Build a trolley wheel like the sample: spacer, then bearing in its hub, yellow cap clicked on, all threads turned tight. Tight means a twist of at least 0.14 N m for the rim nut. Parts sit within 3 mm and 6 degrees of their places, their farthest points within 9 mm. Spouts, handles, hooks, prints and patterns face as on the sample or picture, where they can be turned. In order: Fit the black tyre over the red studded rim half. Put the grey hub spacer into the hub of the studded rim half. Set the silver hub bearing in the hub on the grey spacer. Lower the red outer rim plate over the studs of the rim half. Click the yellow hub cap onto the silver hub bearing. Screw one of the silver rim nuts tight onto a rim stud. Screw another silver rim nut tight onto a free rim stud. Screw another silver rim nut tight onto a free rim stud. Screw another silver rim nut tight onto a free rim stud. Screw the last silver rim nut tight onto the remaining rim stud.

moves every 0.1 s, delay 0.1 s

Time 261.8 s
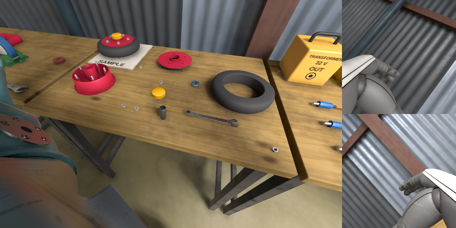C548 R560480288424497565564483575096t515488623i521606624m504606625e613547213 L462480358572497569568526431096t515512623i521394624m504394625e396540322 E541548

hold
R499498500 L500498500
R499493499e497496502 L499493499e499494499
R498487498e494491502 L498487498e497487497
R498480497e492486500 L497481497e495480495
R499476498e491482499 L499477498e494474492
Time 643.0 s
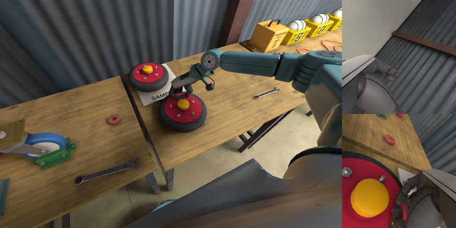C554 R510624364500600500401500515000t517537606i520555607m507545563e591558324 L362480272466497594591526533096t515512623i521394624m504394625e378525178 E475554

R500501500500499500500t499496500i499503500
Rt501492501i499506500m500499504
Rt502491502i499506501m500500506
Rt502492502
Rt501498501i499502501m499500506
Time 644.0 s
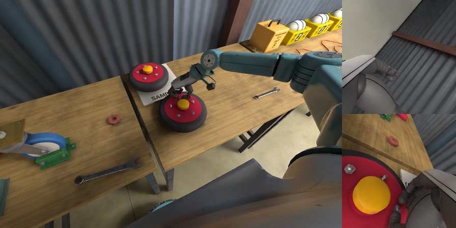C554 R510624364500600500400500508008t517530606i518563607m506543574e590559324 L362480272466497594591526533096t515512623i521394624m504394625e378525178 E475554

R500501499500485500500t501510496i501491496m500500497
R500500499500485500500t500500501i500501501m500500501
R500500500500485500500t500497502
R499500500499485500500t500494503i499506503
R499500500500488499500t500497501i500496501
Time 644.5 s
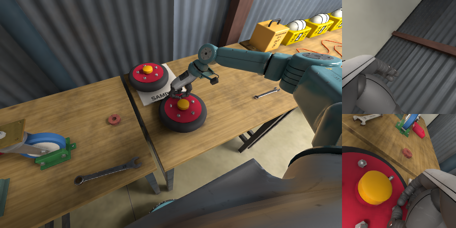C554 R510624364499600500402500481002t518535605i518559607m506543573e585561326 L362480272466497594591526533096t515512623i521394624m504394625e378525178 E475554

R499500500500493499500i501495500
R500501500500497500500
Ri501495500
Rt500502499i500498499
R501500500500501500500t501511495i501491494m500500498
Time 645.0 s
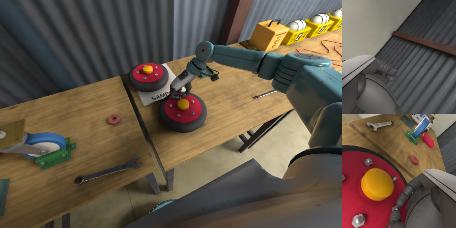C554 R509624364500600500405500469003t518532606i519556608m506543574e582562327 L362480272466497594591526533096t515512623i521394624m504394625e378525178 E475554

Rt502519490i503484488m500500497
Rt503525484i505477482m500500497
R500500500500501500500i506477481m500500497
Rt504526483i506475480m500500497
Rm500500497
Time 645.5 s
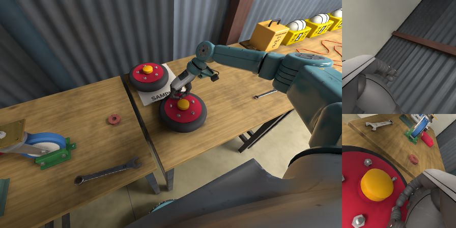C554 R510624364500600500405500470001t518534607i519557609m506543571e582562327 L362480272466497594591526533096t515512623i521394624m504394625e378525178 E475554

R500501500m500500497
R500501500500501500500
Rt504526482m500500497
hold
Rm500500497
R501501500500501500500
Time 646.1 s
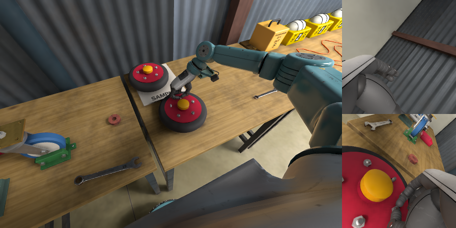C554 R510624364500600500404500471001t517534607i519557609m506543566e582562327 L362480272466497594591526533096t515512623i521394624m504394625e378525178 E475554

hold
Rm500501499
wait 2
R500502501500513500500
R501502501500525500500e519493494
R501502501500531500500
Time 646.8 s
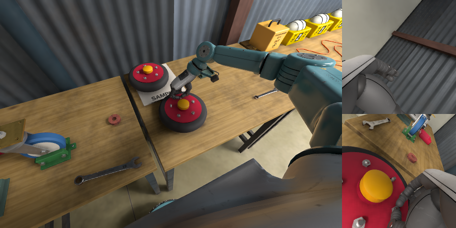C554 R510624364500600500403500478002t517534607i519557609m506544563e584561327 L362480272466497594591526533096t515512623i521394624m504394625e378525178 E475554

R501502502500530500500
R500502501500520501500
R500502501500509501500
hold
hold
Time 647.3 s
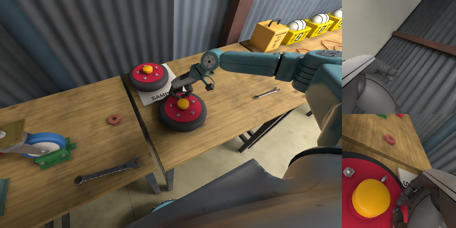C554 R510624364500600500401500516002t513534607i519557610m506544563e591558324 L362479272466497594591526533096t515512623i521394624m504394625e378525178 E475554

R501502502500500500500t507521486i504480485m500501499
Rt502508496i501492496m500501500
R501502502500499500500t500499500i500501500m500499500
Rt500498500m500499501
R501502502500499500500t500497500i500503500
